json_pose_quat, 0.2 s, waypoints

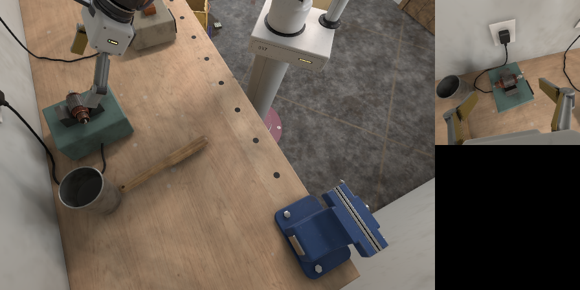R 677 -384 202, 41 -50 -76, -74 -67 5, 144. Camera 914 -1 608, -42 -10 -90, -34 94 5
{"arm": {"position": [0.677, -0.384, 0.202], "rotation": [0.158, 0.862, -0.372, 0.306], "gripper": 0.144}}

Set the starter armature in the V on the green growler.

{"done": true}
